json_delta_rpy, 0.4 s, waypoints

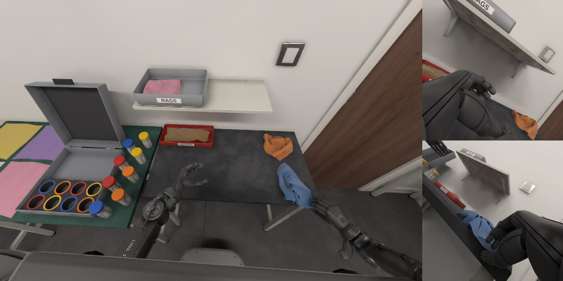R 350 -423 6, 60 41 -68, 56 38 73, 11, tips 13 27 104, 18 52 105, 3 50 105, -11 52 102, -23 52 92. L 401 53 171, 35 -92 -17, -93 -33 -17, 50, tips 12 -8 105, 18 -70 105, 3 -71 105, -10 -71 102, -23 -73 92. Base. Camera 127 3 709, 63 4 -78, 6 -100 0

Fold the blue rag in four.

{"right": {"position": {"x": 1.9, "y": 2.1, "z": 2.0}, "rotation": {"roll": 0.0, "pitch": -0.1, "yaw": -0.4}, "grip": 0.00, "thumb": {"thumb_x": 0.1, "thumb_y": 6.1, "thumb_z": 0.0}, "index": {"index_x": 0.0, "index_y": -6.6, "index_z": 0.0}, "middle": {"middle_x": 0.0, "middle_y": -6.8, "middle_z": 0.1}, "ring": {"ring_x": 0.0, "ring_y": -8.1, "ring_z": 0.1}, "little": {"little_x": -0.1, "little_y": -8.4, "little_z": -0.9}}, "left": {"position": {"x": -0.2, "y": -0.5, "z": 0.7}, "grip": 0.61, "thumb": {"thumb_x": 0.0, "thumb_y": 0.3, "thumb_z": 0.0}, "index": {"index_x": -0.1, "index_y": 0.6, "index_z": 0.0}, "middle": {"middle_x": 0.0, "middle_y": -0.2, "middle_z": 0.0}, "ring": {"ring_x": 0.0, "ring_y": -0.2, "ring_z": 0.0}}}
